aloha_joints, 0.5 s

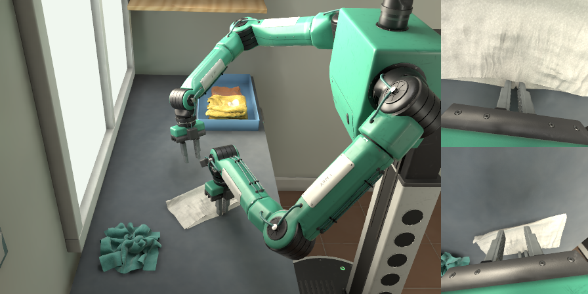R joints 72 40 -99 90 -88 64 -72, 569 -174 880, -14 24 -96, -87 -49 1, 35. L joints 40 16 -75 93 42 -90 10, 466 2 793, 0 1 -100, -87 -50 0, 13. Torso joints 756. Base. Camera 542 1113 1782, -5 -83 -55, -100 3 3
[0.695, 0.284, -1.307, 1.617, 0.740, -1.571, 0.171, 0.12, 1.262, 0.690, -1.733, 1.564, -1.540, 1.121, -1.257, 0.32, 0.756, 0.000, 0.000, 0.000]

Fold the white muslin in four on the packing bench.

[0.691, 0.286, -1.309, 1.614, 0.737, -1.563, 0.168, 0.05, 1.262, 0.690, -1.733, 1.564, -1.539, 1.121, -1.257, 0.32, 0.756, 0.000, 0.000, 0.000]
